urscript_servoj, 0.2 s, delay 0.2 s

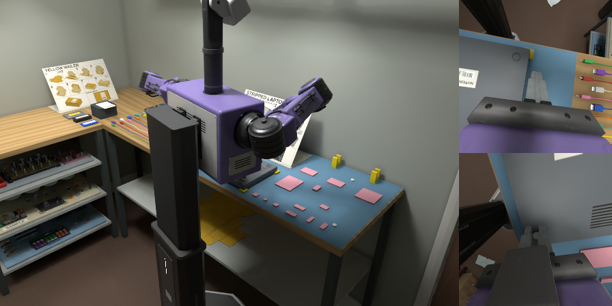R joints 106 -10 56 112 -76 -51 31, 253 103 49, -2 13 -99, 98 17 0, 14. L joints 109 95 46 115 -44 -120 72, 250 423 80, -56 -9 -83, -17 99 1, 0. Torso joints 842. Base. Camera -588 -958 840, 53 72 -45, 81 -59 1
servoj([1.8510, -0.1785, 0.9812, 1.9474, -1.3347, -0.8849, 0.5440]) # right
rq_move(216) # right
servoj([1.9000, 1.6592, 0.7983, 2.0110, -0.7683, -2.1025, 1.2556]) # left
rq_move(255) # left
set_torso([0.842])
set_base([0.000, 0.000, 0.0000])

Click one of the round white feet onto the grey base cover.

servoj([1.8508, -0.1770, 0.9803, 1.9475, -1.3342, -0.8851, 0.5423]) # right
rq_move(175) # right
servoj([1.8999, 1.6588, 0.7978, 2.0102, -0.7690, -2.1013, 1.2543]) # left
set_base([0.000, 0.000, -0.0002])
